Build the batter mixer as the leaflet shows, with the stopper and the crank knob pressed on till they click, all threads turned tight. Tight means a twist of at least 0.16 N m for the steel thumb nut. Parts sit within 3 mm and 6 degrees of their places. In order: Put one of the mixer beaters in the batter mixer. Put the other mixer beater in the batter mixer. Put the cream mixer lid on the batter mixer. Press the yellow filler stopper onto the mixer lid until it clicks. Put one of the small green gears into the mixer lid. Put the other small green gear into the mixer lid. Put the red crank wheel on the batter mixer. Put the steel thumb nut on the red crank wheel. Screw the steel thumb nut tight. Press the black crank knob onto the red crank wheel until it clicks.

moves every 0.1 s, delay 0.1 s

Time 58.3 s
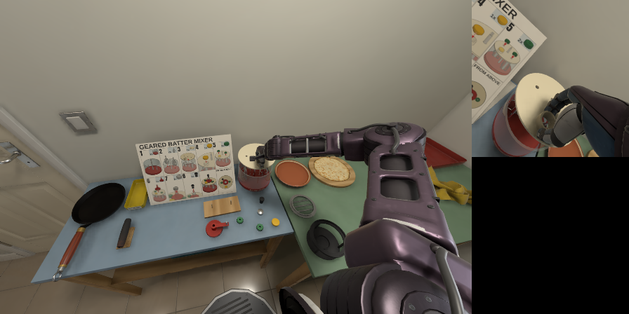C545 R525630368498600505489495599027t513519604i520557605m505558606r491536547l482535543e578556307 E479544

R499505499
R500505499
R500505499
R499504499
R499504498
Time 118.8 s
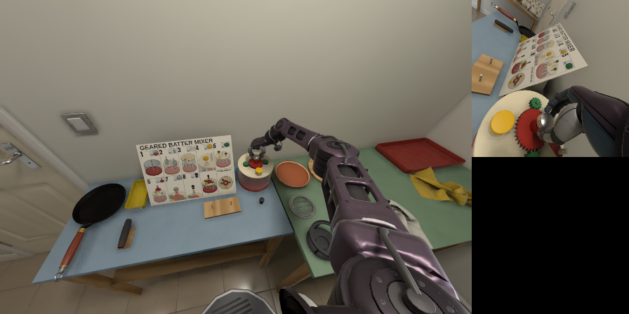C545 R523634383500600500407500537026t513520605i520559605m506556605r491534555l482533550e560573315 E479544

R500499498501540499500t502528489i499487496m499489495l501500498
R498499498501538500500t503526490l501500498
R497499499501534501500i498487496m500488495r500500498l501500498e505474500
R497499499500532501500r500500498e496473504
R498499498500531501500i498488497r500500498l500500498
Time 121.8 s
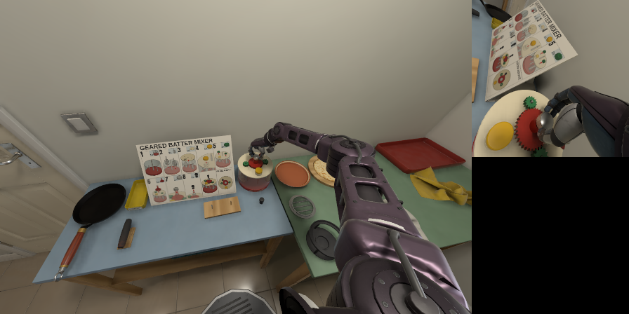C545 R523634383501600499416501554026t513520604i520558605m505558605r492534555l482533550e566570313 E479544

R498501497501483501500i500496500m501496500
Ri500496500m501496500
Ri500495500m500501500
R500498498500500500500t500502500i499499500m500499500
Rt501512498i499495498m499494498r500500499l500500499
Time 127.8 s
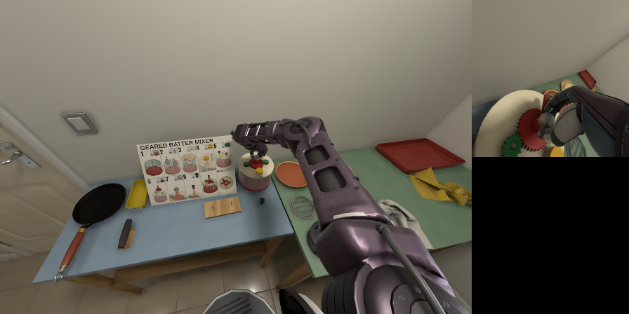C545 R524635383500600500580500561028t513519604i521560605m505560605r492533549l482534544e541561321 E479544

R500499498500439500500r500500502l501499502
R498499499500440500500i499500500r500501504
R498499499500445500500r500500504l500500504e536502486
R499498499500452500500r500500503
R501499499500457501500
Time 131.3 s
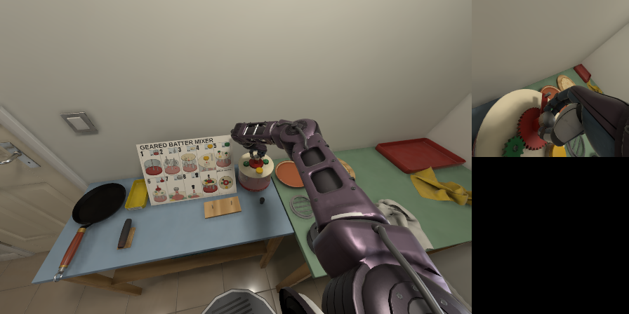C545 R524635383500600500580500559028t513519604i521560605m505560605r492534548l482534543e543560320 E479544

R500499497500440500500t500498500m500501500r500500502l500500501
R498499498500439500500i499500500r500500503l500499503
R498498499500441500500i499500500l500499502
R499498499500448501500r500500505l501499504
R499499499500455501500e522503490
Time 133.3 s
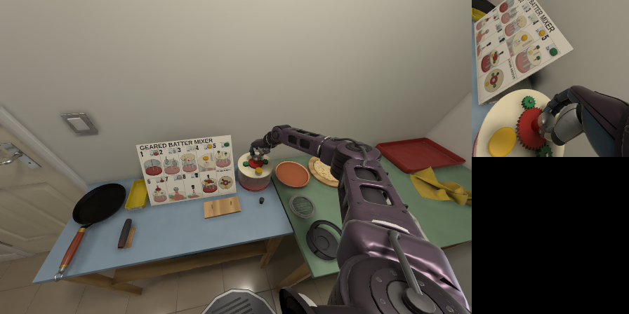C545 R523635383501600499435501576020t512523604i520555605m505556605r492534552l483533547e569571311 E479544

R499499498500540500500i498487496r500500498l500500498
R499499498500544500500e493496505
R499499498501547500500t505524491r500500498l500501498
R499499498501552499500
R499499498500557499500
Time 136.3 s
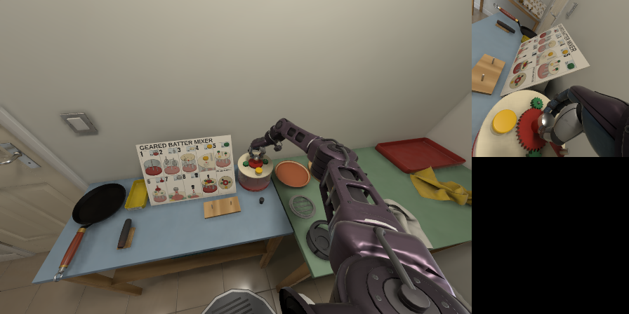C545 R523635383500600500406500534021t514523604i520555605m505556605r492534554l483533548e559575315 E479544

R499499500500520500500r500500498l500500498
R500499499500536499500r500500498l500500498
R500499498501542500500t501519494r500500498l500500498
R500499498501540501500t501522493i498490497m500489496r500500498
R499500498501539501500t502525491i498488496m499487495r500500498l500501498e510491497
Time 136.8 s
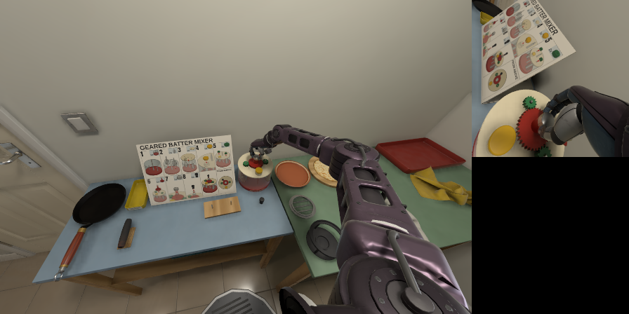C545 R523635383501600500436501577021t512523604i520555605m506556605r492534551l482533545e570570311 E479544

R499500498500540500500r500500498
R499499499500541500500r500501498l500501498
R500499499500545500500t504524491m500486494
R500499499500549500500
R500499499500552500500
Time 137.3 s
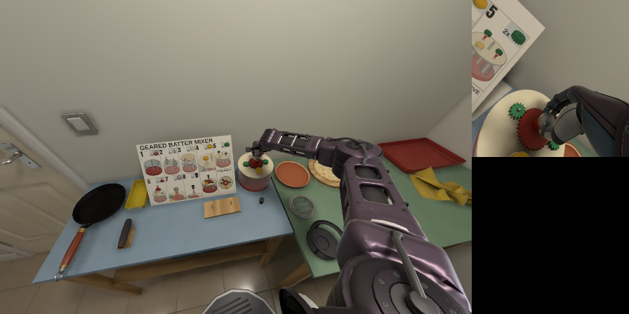C545 R523635383500600499495501600020t513523604i521554605m505556605r492535548l482534543e569570311 E479544

R500499499500552500500r499501499l500501500
R500500498500552499500e459499515
R500501497500553499500t502522492i497489496m500488495e450487518
R500501497499553499500t501510497i499495498m500494498e441477517
R500501496499551499500t500499500i501500500m499500500r501499500l500499500e433477513
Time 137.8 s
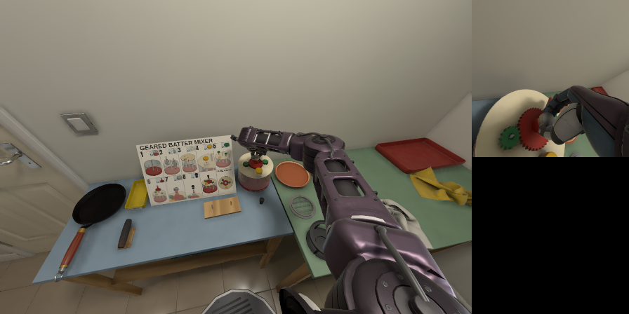C545 R523635383499600500574500567020t513523604i520555605m506556605r491536547l482535543e552570318 E479544

R500498498500522499500t499497500i501502500m499502500e463477507
R499497500501480499500t499495500i500503500m500504500
R501498499500451500500t499495500i499505500m501505500r500500503l500500501
R501499497499442501500i499504500m501503500r500499503l500499503
R499499497499440501500t500499500i499502500m500501500r499499506e554498486
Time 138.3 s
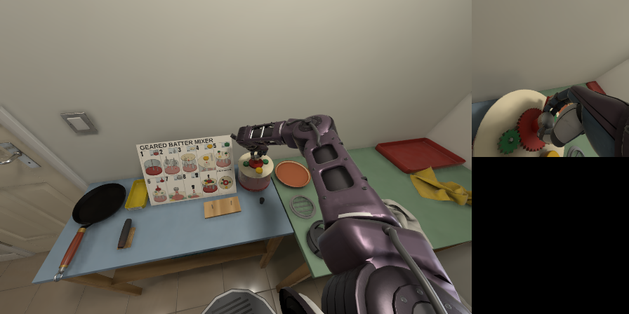C545 R524635383500600500559500580032t513518604i521561605m506562605r492534550l481534544e550558320 E479544

R498498499500439500500m500499500l501499504
R499498500501445500500
R499499499500452500500r500500502l500500502
R499499499500457500500l500500501
R500498500500462501500l500500501
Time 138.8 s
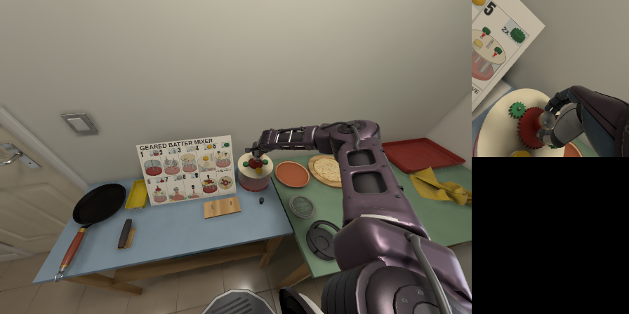C545 R523635382501600499481501598032t513518604i520562605m506561605r492533555l482533548e565559315 E479544

R501498501501467501500l500500501
R500498501501469501500e507522496
R499498500501470500500t500502500i500497500m500497500l500500501
R500498499500465500500t500504500i500494500m500494500e497535497
R500498500500459500500e482536502
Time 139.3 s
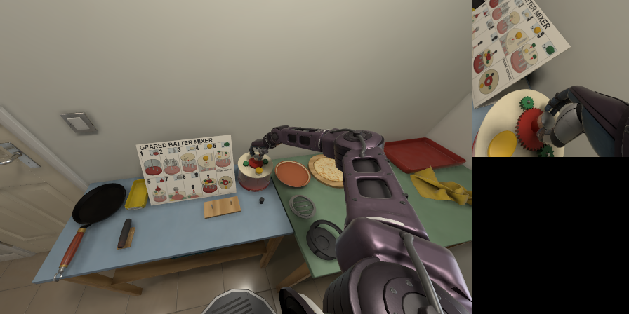C545 R523634383501600500427501568027t513519604i520559605m506558606r492533555l482533550e567567313 E479544

R500500498500458500500t500499501i500494500m500494500
R498500498501472501500t500499500i499499499m500499499e475517505
R499500498501492500500t501511497i499494498m500495497r500501499l501500499
R501500498500517499500t502522493i498491497m499491496r500500498l501500498
R501499498500534499500t503527490i498488496m499489495r500500497
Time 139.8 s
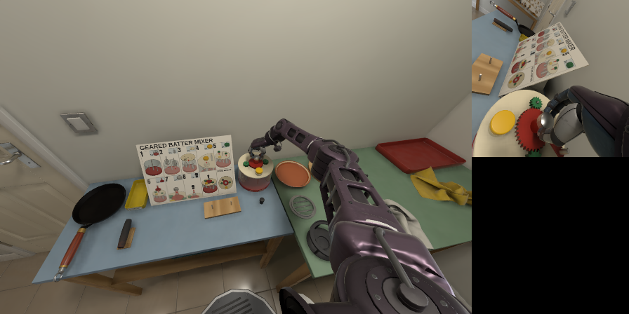C545 R524635383500600500408500538022t513521604i520555605m506555605r492534554l482533549e560576314 E479544

R500498498501542500500t503524491i498487496m499488495l500500498
R499498498501541500500t503523492r500500498l500500498
R499498498501539501500i499486495r500500498e510481499
R499499498500539501500r500500498l501501498
R498499498500541500500
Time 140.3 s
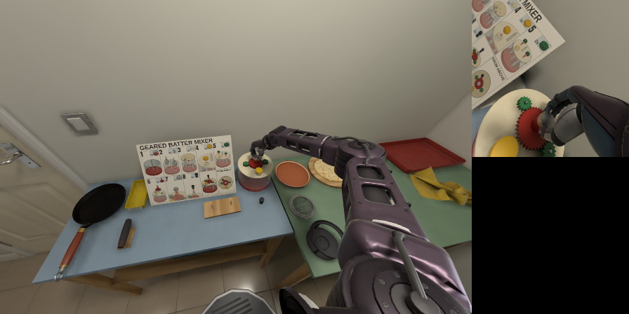C545 R523635383500600499452501587020t512522604i520555605m505555604r492533551l482533546e570570311 E479544

R498499498501545500500i497487496r500500498l500500498
R499498498501550500500
R499498498501555500500e472506512
R499499499500559499500e459503516
R498499498500561499500m500489496r500501499e449496518
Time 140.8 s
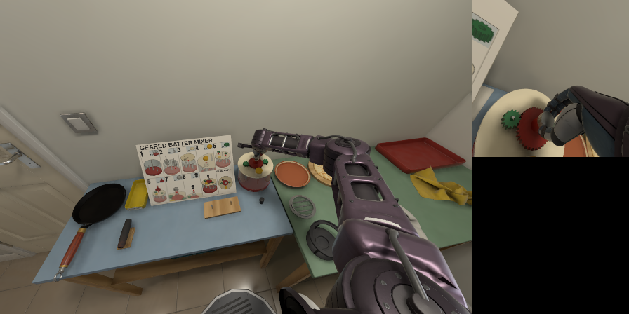C545 R523635383499600499542501591020t512522604i519555605m504554604r492533549l482534544e560570315 E479544

R498500498500561499500t501511497i500494498m500495498e439489517
R499501497500560498500t500499500i500501500m500501500r500500501e427483514
R498498499501531499500t500498500i500503500m500502500r500499501e453477508
R498495501502487499500t500496500i499504500m500504500
R500496500500454500500
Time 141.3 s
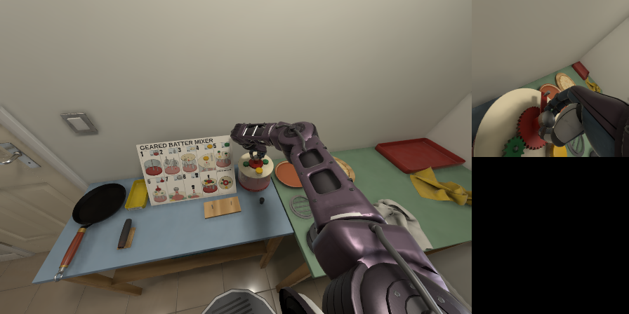C545 R524635383500600500587500550026t512520604i520559605m504558605r492533549l482534544e540561321 E479544

R501499497499441500500t500497500i500501500
R500499497500440500500m500501500r500500501l500500501e554497487
R498499498500439500500i500501500m500501500r500500502l500500503
R498499499500443501500i500501500m501502500r500501504
R499498499500451501500
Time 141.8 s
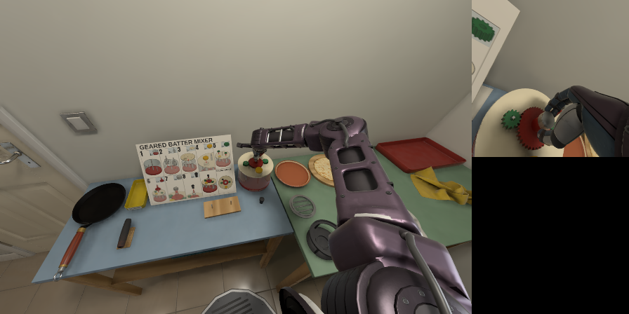C545 R523634383501600499505501600031t512518604i519561605m505560605r492533551l482533546e562558316 E479544

R500499498500457501500t501500501r500500502l500500501
R500498499500462501500m500500501r500500502l500500501
R500498500501466501500l500500501
R499498501501468500500r500500502l500499503e506521496
R500499500501468500500t500503500i500498500m500497500
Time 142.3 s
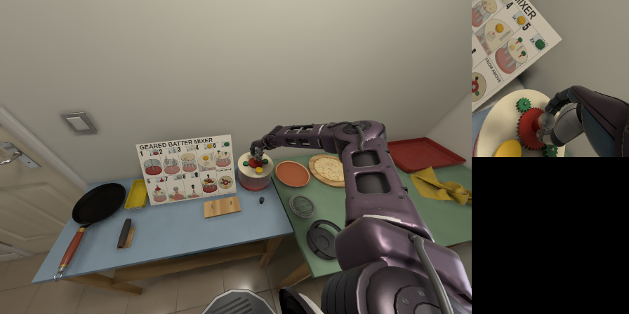C545 R523634383501600499444501583031t513517605i520561605m505561606r492534555l482533549e568561313 E479544

R501499499501465500500t500506500i500496500m500494500e498535497
R500499499501459500500e484538501
R499500499500458500500t500501500i500496500m500494500
R498500498500472501500i500496500m500499499
Rt500508498i500497499m500496498l501500499
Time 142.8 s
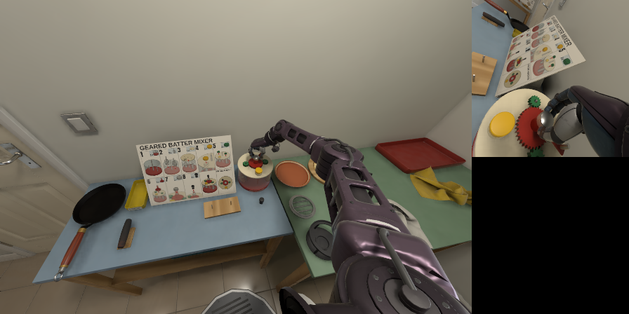C545 R523635383500600499408501539024t513520605i520557605m505555606r492533555l482532550e562574314 E479544

Rt501520494i499494498m500493497r500500498l501500498
Rt503529489i499491497m500489495
Ri499489497m499487495r500500497l501500498
Rt503526490m499486494l501500498
Rr500500498
R498498498r500500498l500500498
Rt502519494i498493498m500491497r500500498l500500498
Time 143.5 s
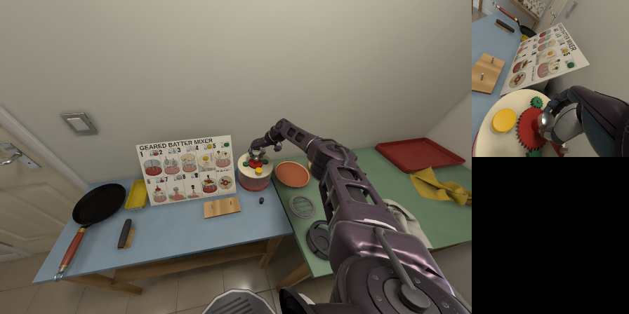C545 R523635383500600500406500535020t513523604i520555605m505555605r492533552l483533547e559575314 E479544

R498497498t502520493m500490496r499500498l500500498
Rt503523492i498491497m500489496r499500498
R498498498t503525491i499490497m500488495r500501498l500501499
Rt503527490i499489497m500487495l500501499
R499498499500511500500
R499498499500527500500r499501499l500501499
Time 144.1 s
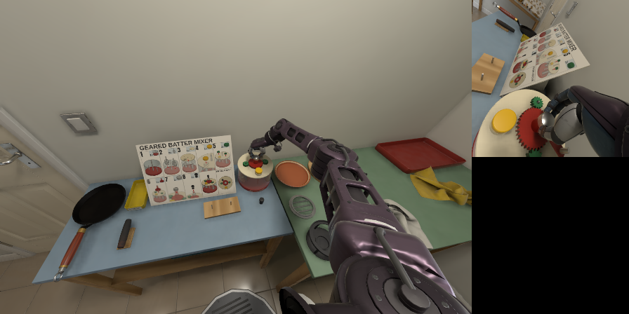C545 R523635383500600500407500536020t512523604i520555605m505555605r492534549l482534544e560575314 E479544

R499498498501539500500t503524491i498491497m500489495
R499498498501542500500t503520493i499493497m500491496
R498498498500541501500t503523492i499491497m500489495r500501499l500501499e515489494
R498498498500540501500t504526490i499488496m500487494
R498498498500542501500r500501499
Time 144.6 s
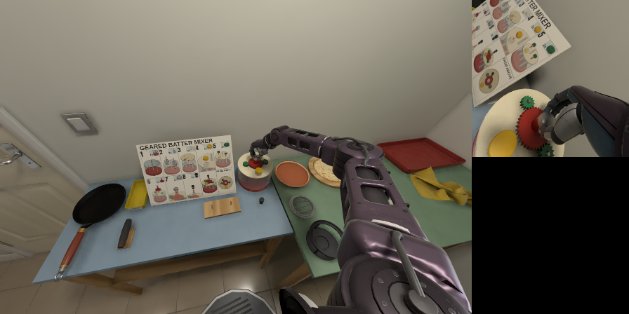C545 R523635383500600499447501585020t512523604i520556605m505555605r491535547l482535543e571570310 E479544

R498498498500545500500
R498498498500550500500m499486494r500501500
R498498499501555500500
R498498499500559499500e462506515
R498499498500561499500e452496518
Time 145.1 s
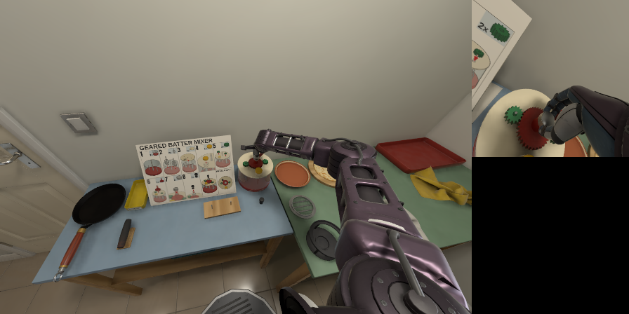C545 R523635383499600500516501599020t512524604i521555605m504556605r492536547l482535542e565572312 E479544

R498500498499561499500t503516495i498493498m500491497e442485519
R499500497499560499500t500503500i500499500m500498500e430477518
R499498498500544499500t500498500i500501500m500502500e439475512
R499496500501502499500t499496500i500503500m500504500
R500497499500463499500t500495500i500503500m500504500e528477499
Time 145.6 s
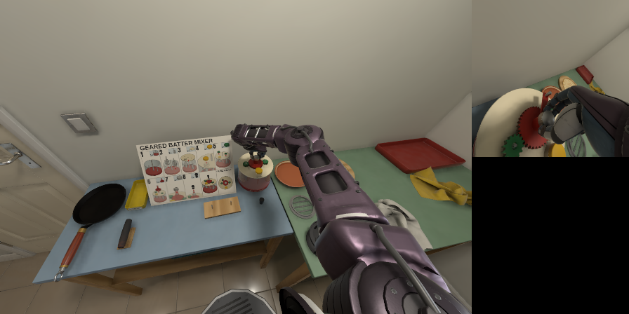C545 R523635383500600501591500542024t512522604i521558605m504559606r492536547l482535542e539563321 E479544

R502498497499444500500t500496500i500503500m500502499
R500499496499440500500t500496500i500499500r500499501l500499501
R499499498500440500500t500498500i499500500m501500500r500500503l501498502
R498499499500443500500m501500500r500499504l500499503
R499499499500449500500l500499503
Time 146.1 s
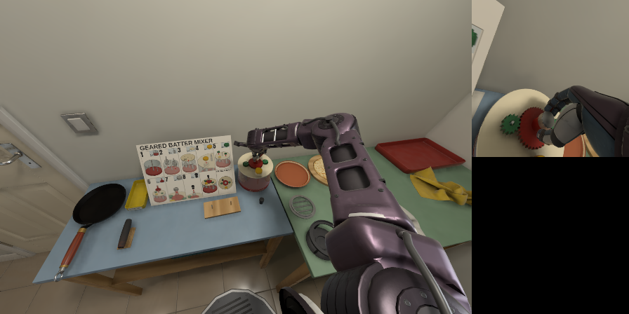C545 R523635383500600500520500598031t512517604i520560605m505561605r492536549l482534544e560557317 E479544

R500499499500456500500i500501500r500498504l500499505e522505490
R501499500500461500500r500499504
R501499500500465500500r500499503
R500498501501468501500r500500502e509520495
R499499500501470501500
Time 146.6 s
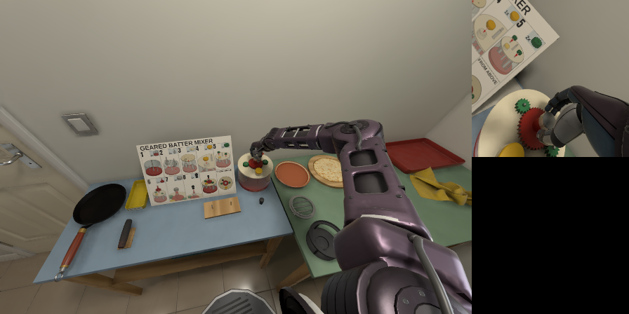C545 R523636382501600499456501590032t512517604i520561605m505561605r492534554l482533549e566559314 E479544

R500499499500468500500t500505500i500496500m500495500l500500501e502534495
R500498499500462499500e490535498
R500499499500457500500t500505500i500496500m500495500
R499500499501466501500t500499500i500496500m500495500e471522507
R497500498501483501500i500496500m501500500
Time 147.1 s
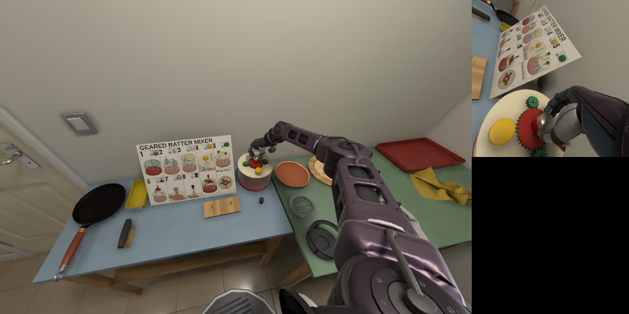C545 R523634383501600499412501548024t512521605i520557605m505557605r492534555l482533550e563573314 E479544

R499500498501507499500i500496501m500501500
R501499499500528499500i500496501
R501498498500540500500t500502500i500499500m500499500
R500498498501542500500t501512498i499495498m500494498r500500499l501500499
R499499499501540500500t502521494i498490496m500489496r500500497l501500498e512481498
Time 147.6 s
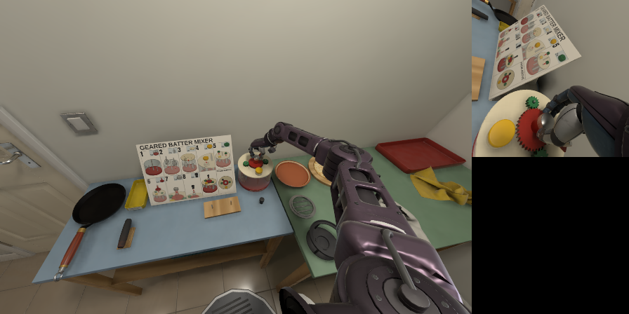C545 R523635383501600499426501568024t513519605i521554606m505557606r492534555l482533550e569572311 E479544

R499499499501538500500t502526491i497486495m499485494
R500499499500540501500l501500498
R500499499501544501500t502525491i497486495m499485494r500500498l501500498
R500499499501548500500r500500498
R500499499501553500500r500500498l500500498e476503511
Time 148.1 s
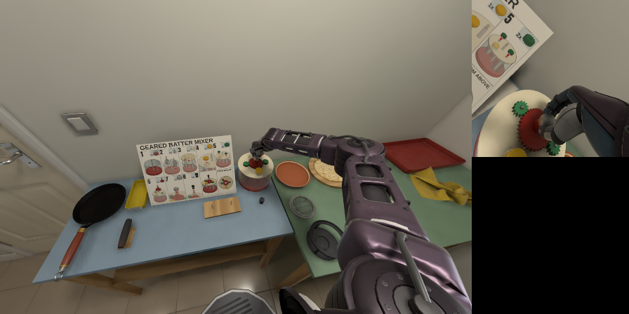C545 R523635383500600499487501599019t513523604i520553605m504556605r492534552l483533547e568569312 E479544

R500499499500558500500
R500499498500561499500r500500498l500500498e454500516
R500500497499561499500t501516495i499491497m500490496l500500499e444493516
R500501496499561499500t500504499i500498499m500498499r500500501l500500501e432483515
R500499496500547499500t499498500i500501500m500502500e437480511
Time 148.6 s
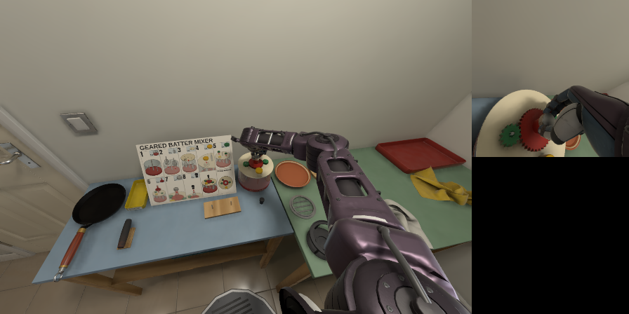C545 R523635383499600499576501564020t514523604i520554606m504556606r492534549l482533545e544567319 E479544

R499497498501506499500t499496500i499503500m500503500r500500501e481477504
R500497498500466500500t499494500i499506500m500505500r500500501
R501499496499444501500t499496500i499506499r500500502l500500501
R500500497500440501500m501502499r500501503e555494489
R498499499500439501500i500501500m501499500l500500501
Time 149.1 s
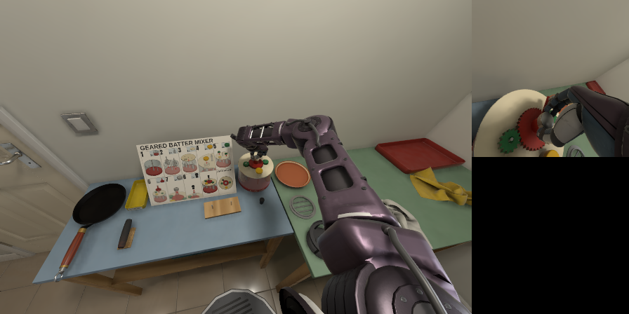C545 R524635383500600500567500574031t513518604i520560606m504562606r492533552l482533546e548559320 E479544

R497499499500441500500m501499500r500500502l500500501
R498498499500448500500l500500501e531502488
R499499498500454501500r500500501l500500501
R500499499500459501500l500500501
R499498500501464501500l500500502
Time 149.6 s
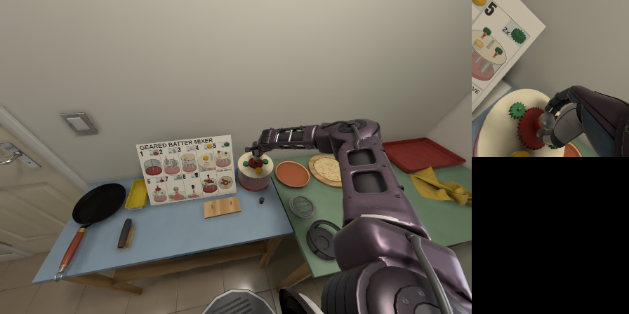C545 R523635382501600499474501596032t513517604i520562605m505561605r492534555l482533548e566558314 E479544

R499497501501467501500
R499498500501469501500e506527496
R500499500500467500500t500504500i500494500m500495500e502535494
R501499500500461500500
R499499499500456500500t500504500i500494500m500495500e471534506
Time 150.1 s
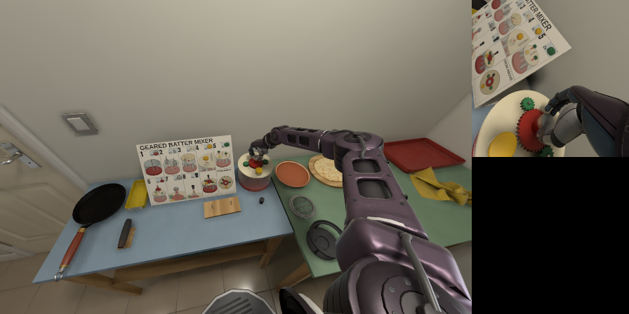C545 R523635383501600499430501572030t513518604i520560606m505560605r492534555l482533550e568567312 E479544

R498499498501466501500t500499500i500496500m500494500
R498501497501483501500i500499500m500494500
R499499498t500503499i500498499m500499499
Rt501515497i499493498m500496497r500500499l501500499
Rt502525492i498489496m500491495r500500497l501500498
